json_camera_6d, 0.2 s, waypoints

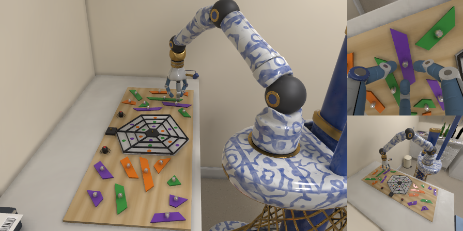R 15 -95 1353, -1 86 51, -79 30 -53, 33, tips 0 -24 147, 21 12 147, -21 12 147. Base. Camera 675, 2 -86 -51
{"arm": {"position": [0.015, -0.095, 1.353], "rotation": [0.615, 0.407, -0.675, -0.788, 0.305, -0.535], "gripper": 0.033, "thumb": [0.000, -0.024, 0.147], "index": [0.021, 0.012, 0.147], "middle": [-0.021, 0.012, 0.147]}, "base": [0.000, 0.000, 0.000]}

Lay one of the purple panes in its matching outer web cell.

{"arm": {"position": [0.013, -0.084, 1.359], "rotation": [0.616, 0.408, -0.674, -0.788, 0.305, -0.535], "gripper": 0.024, "thumb": [0.000, -0.019, 0.147], "index": [0.016, 0.010, 0.147], "middle": [-0.016, 0.010, 0.147]}, "base": [0.000, 0.000, 0.000]}
